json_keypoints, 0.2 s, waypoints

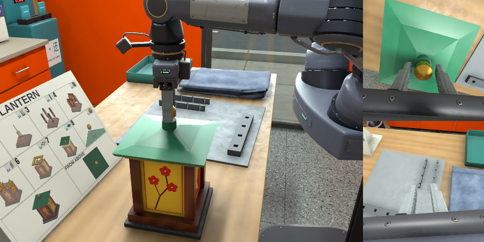R 351 -279 348, 71 2 -71, 3 -100 0, 24. L 548 319 266, 0 0 -100, -2 -100 0, 42. Base. Camera 480 995 582, 5 -89 -45, -100 -6 -1
{"right": {"points": [266.3, -281.6, 432.8, 350.2, -256.9, 347.8, 351.7, -300.5, 347.8]}, "left": {"points": [547.8, 318.7, 386.0, 547.7, 287.8, 265.9, 548.6, 349.8, 266.0]}, "base": [0.0, 0.0, 0.000]}

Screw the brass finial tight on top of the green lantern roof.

{"right": {"points": [266.6, -281.0, 432.7, 350.4, -257.0, 347.4, 351.8, -300.6, 347.7]}, "left": {"points": [547.8, 318.8, 386.5, 561.8, 291.3, 266.4, 534.1, 346.8, 266.5]}, "base": [0.0, 0.1, 0.000]}
